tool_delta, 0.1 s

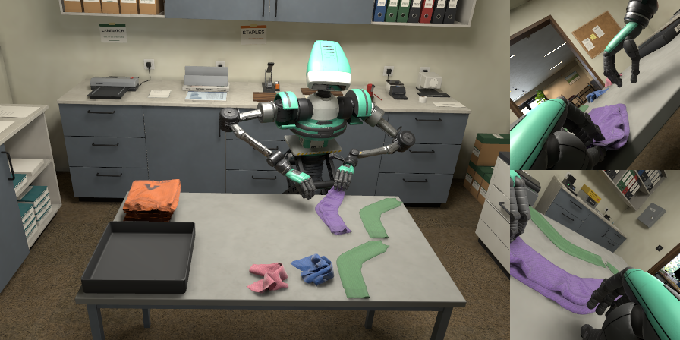R 269 958 1719, 31 93 -21, 78 -38 -50, 21, tips 15 29 124, 21 65 125, 4 65 125, -13 65 122, -28 68 110. L 427 978 1835, -26 80 -55, 33 61 72, 0, tips 16 -41 124, 21 -55 125, 4 -52 126, -13 -47 121, -28 -49 109. Base. Camera 1012, 1 44 90, 100 -3 0

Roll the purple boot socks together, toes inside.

R500500500500500500501t500501500i500500500m500501501r500500500l500500500 L501495499483500500500t503473486i499516493m501509495r500500500l500500500
